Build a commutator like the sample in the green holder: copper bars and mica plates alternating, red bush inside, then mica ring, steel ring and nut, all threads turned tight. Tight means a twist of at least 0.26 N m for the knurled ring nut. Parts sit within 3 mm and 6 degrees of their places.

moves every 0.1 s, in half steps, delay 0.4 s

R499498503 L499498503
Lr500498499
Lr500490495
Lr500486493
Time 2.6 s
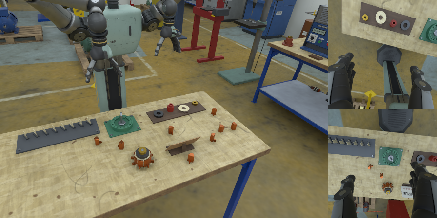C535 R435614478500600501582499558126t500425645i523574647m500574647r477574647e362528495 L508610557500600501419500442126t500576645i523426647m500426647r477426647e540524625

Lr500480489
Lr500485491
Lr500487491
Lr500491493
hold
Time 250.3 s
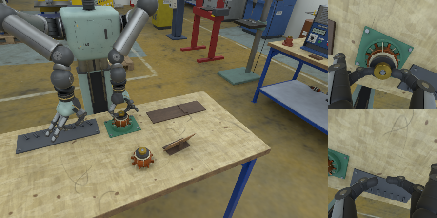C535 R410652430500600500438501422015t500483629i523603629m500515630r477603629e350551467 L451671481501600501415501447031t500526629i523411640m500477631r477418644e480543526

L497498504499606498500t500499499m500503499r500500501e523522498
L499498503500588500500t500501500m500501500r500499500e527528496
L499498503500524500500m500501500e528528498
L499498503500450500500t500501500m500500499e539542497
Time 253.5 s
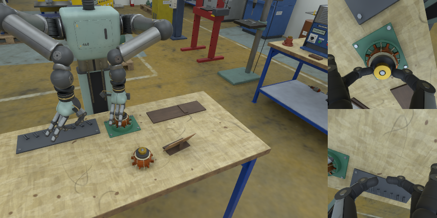C535 R410652430500600500438501422015t500483629i523603629m500515630r477603629e350551467 L451670481501600500502500600035t500527629i523398629m500475630r477398629e500571527

L501498502500506500500t500486493i500506505m500524486r500506505
L500498504500536500500t500488495i500506505m500521489r500506505
L500498504500572500500i500506505m500520490r500506505
L500498504500598500500t500489496i500506505m500518492r500506505e493478499
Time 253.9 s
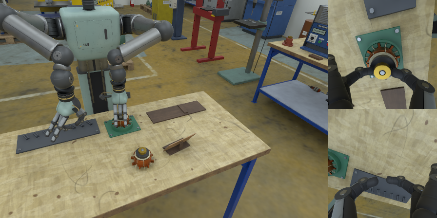C535 R410652430500600500438501422015t500483629i523603629m500515630r477603629e350551467 L451671481501600500484500599031t500525628i523399631m500478630r477399630e501572527

L499498503500614500500t500490496i500507505m500517492r500507505
L499498503500618500500t500491497m500515494
L499498503500620500500t500492497m500514494e486470498
L499498503499620498500t500493497i500502501m500513495r500504502
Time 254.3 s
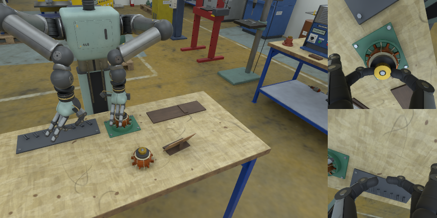C535 R410652430500600500438501422015t500483629i523603629m500515630r477603629e350551467 L451671481500600500531500595030t500525628i523406637m500478630r477405636e500569527

L499498503499618498500i500502501m500512495r500505503
L497498504500620500500t500494498i500503501m500511496r500505503e481470498
L497498504500620500500i500504502m500510496r500505503
L499498503500620500500t500494498i500504502
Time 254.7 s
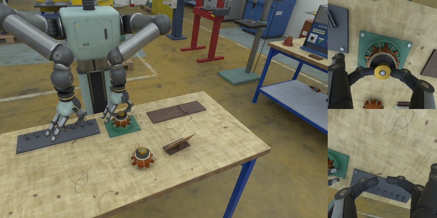C535 R410652430500600500438501422015t500483629i523603629m500515630r477603629e350551467 L451671481501600500593499536030t500525628i523411640m500478630r477412640e497563527

L499498503500620500500t500494498i500505503m500509497r500502501e477472498
L497498504499620498500i500505502
L497498504499620498500t500495498
L497498504500618500500i500502501m500508497r500501500e470472499
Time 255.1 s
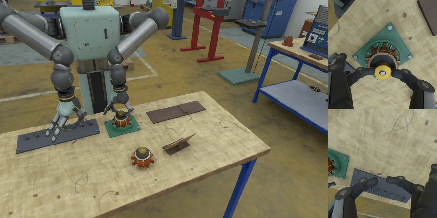C535 R410652430500600500438501422015t500483629i523603629m500515630r477603629e350551467 L451671481500600500586500449030t500526629i523416642m500478630r477417643e493557527

L497500504500620500500i500502501
L497500504500618500500r500501500
L497498504500618500500r500502501e465474497
L499498503499618498500
